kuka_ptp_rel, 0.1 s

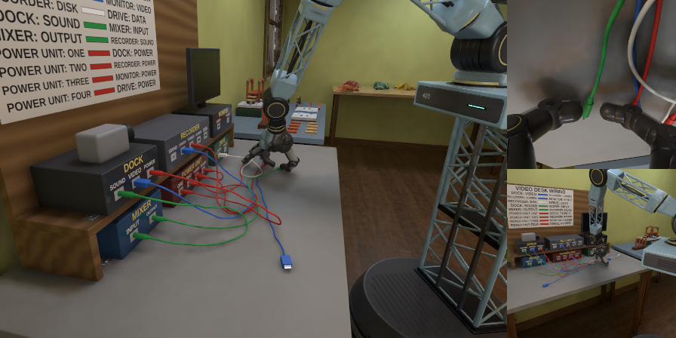R joints -13 59 -28 109 4 22 29, 613 -201 13, -15 -38 -92, 82 -56 10, 20, tips 0 -22 158, 30 124 157, 0 20 160, -30 125 157. Torso joints 583. Camera 847 884 421, -12 -93 -35, -99 12 2

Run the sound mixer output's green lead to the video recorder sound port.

PTP_REL {A1 0.06, A2 0.30, A3 0.09, A4 -0.24, A5 0.06, A6 -0.02, A7 0.04}
GRIP(19.7)
